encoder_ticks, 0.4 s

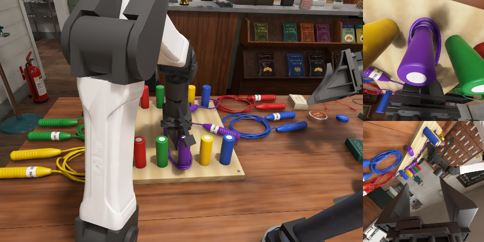R joints -24 -22 127 74 20 -54, 257 -227 159, 39 85 -35, -66 52 54, 75. L joints 33 16 106 48 92 22, 333 109 13, 16 -6 -99, 19 98 -3, 3. Camera -142 251 416, 80 -25 -54, -28 -96 4
1772,1801,3494,2895,2278,1430,75,2425,2230,3256,2596,3095,2298,3

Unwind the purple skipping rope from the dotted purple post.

1772,1801,3494,2895,2278,1430,75,2450,2184,3253,2625,3114,2319,0
